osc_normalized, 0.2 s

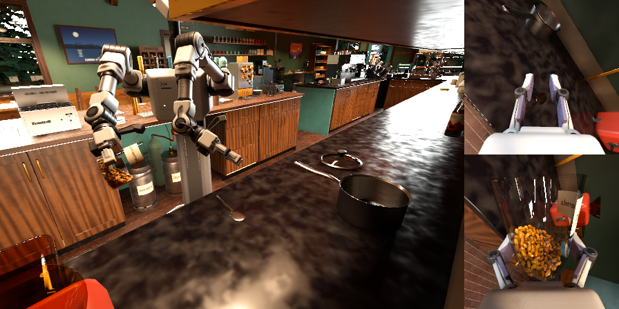R 818 25 175, 70 52 -50, 55 6 83, 88. L 656 326 143, 35 83 -43, 81 -4 58, 30. Camera 1312 348 434, -92 -5 -39, -5 100 -2

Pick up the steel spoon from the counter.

[0.000, 0.000, 0.000, 0.000, 0.000, 0.000, -0.62, 0.010, -0.072, -0.068, 0.091, 0.202, -0.273, 0.37]
